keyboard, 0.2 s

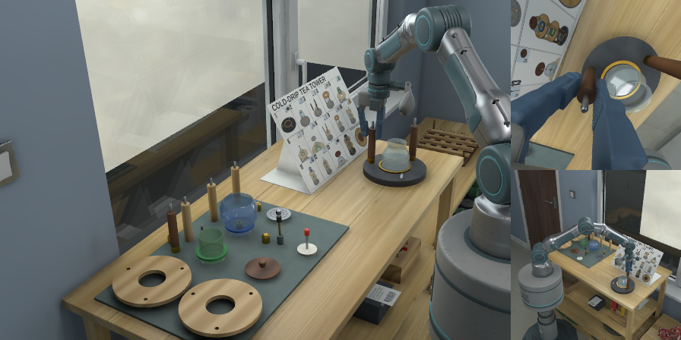R 349 824 1796, 0 100 1, 92 0 -39, 23. Base. Camera 946, -2 46 89, 100 4 0

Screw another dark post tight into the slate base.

> a2 s3 e17 x23
